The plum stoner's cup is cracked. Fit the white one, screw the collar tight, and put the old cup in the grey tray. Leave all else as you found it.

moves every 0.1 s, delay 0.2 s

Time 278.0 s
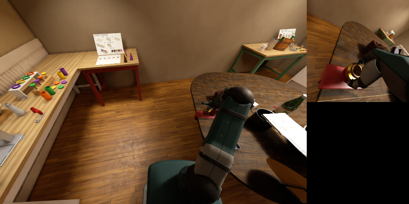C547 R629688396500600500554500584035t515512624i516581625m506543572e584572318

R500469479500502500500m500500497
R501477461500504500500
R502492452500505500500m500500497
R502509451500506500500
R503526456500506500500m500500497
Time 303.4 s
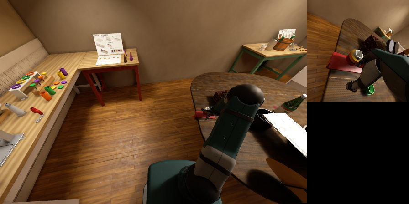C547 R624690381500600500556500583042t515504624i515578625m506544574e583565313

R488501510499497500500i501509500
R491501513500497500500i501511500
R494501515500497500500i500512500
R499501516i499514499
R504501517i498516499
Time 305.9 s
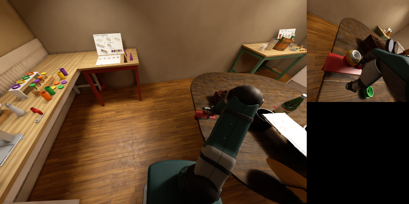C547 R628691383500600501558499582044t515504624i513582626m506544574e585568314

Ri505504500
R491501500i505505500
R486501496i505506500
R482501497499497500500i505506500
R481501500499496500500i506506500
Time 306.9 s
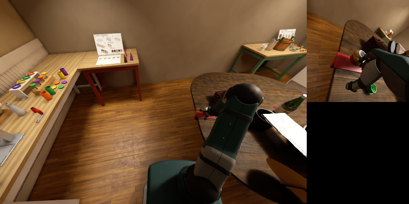C547 R620691381500600501554500584044t515504624i518582626m506544574e582565314

R497501518500498500500i499515498
R503501518500499500500i496514498
R508500517i495511498
R512499514i495507498
R516499511500502500500i495502499
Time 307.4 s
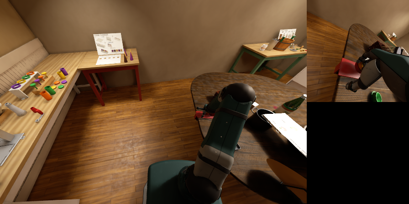C547 R617691388500600500550500587048t515504624i521591626m506544574e580567317

R518500506i496499499
R518500502500503500500i497496500
R518499501501503500500i496494501
R518499501501503500500i497492501
R514500501500502500500i498492501
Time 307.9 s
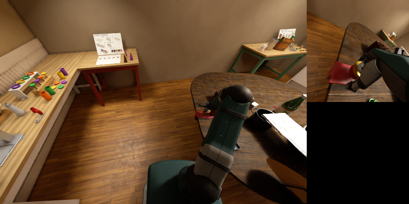C547 R623691394500600499552500586052t515504624i516599624m506544574e582571318

R509499502i500494501
R503498504499497498500i501497501
R499497506498492495500t500504500i502496500
R497498505497488493500t500512500i502489500
R497499503496487492500t500512500i501489500
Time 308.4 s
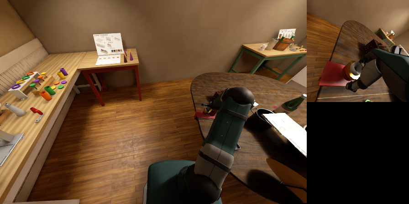C547 R629691395501600499552500585047t515504624i514589625m506544574e585573319

R497499501496487491500t500502500i500498500
R497500500496487491500t500507500i501492500m500500498
R498500500498491494500t500517498i502482498m500500497
Rt501525496i503473495m500500497
R500500500501504503500m500500497
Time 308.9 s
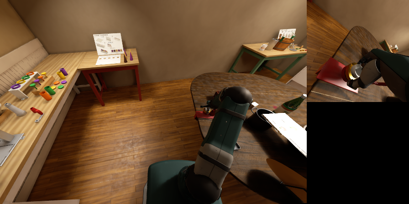C547 R629690396517598495531500595037t516511625i515583626m506544574e583573319

R501500500502511508500t501527495i502472494m500500497
R502500500504514510500i502472494m500500497
R502500499505515510500m500500497
R502499498505515510500t504527495m500500497
R502500498505515509500
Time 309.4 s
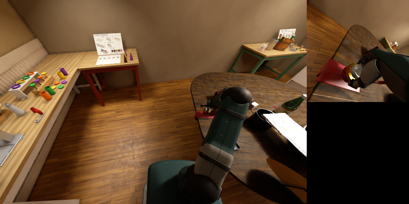C547 R629690397510599496541500591034t514513625i515581625m506544569e584573319

R503500498506515509500m500500497
R503500498507516509500
R502500497507515508500
R503500497507515508500t508527495m500501498
R503500496508515508500
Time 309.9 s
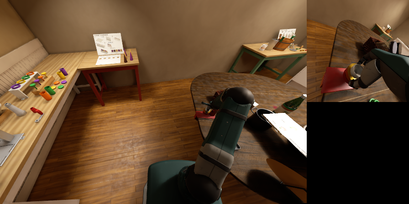C547 R629690397492599507565500576034t512513624i516580625m506544565e585573319

R503500496508514507500
R502500497506509504500
R502500497
Rt510526495
hold
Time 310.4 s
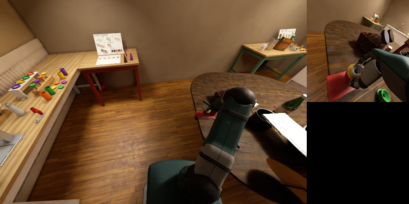C547 R628690397484596522580500559034t511514624i516581625m506545563e585573318

Rt510522496i501477496
R503499498500502501500t504509499i500490499
R503499497501502501500t500499500i500501500
Rt499497500i500503500
R503498498t499495500i500504500
R502498499t501490500i499508500m500499504
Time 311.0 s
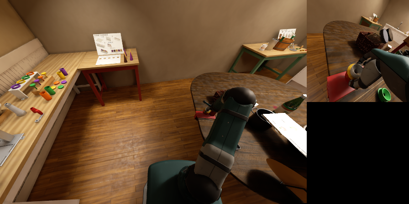C547 R629690396483596524581500558036t512513624i517583626m506545563e585573318

R501497500t503492500m500499506
R500490499501502501500t503495500i498503500m500500507
R500481498504505502500t502499500m500500506
R498472494507508504500t501500500m500500505
R495465489509511505500t501501500i500499500m500500504
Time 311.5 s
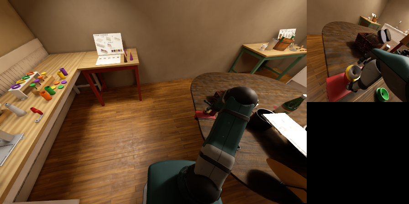C547 R629687396483595526583500556048t514504624i515590626m506544569e585571317

R490467481511512506500
R486473475513512506500
R484477473513512505500
R484479473513511506500
R487483478511509505500
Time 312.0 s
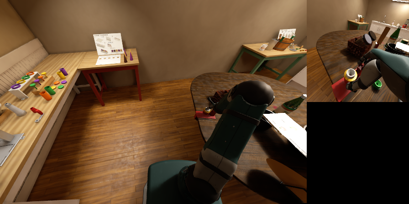C547 R624670388482586548593498537047t515504624i515589626m506544574e579557307

R491488485507506503500
R495494492504503502500
hold
hold
hold
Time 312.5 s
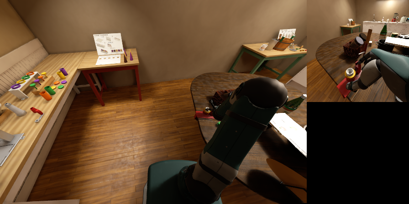C547 R619663379484576563597500525047t515504624i515589626m506544574e575549300

hold
hold
hold
hold
hold
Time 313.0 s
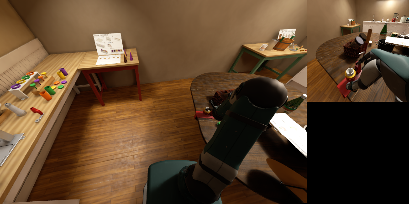C547 R619663379484577562597500525047t515504624i515589626m506544574e575549299

hold
hold
hold
hold
hold
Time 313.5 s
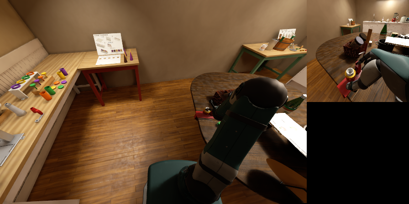C547 R619663379484577562597500525047t515504624i515589626m506544574e575549300

done
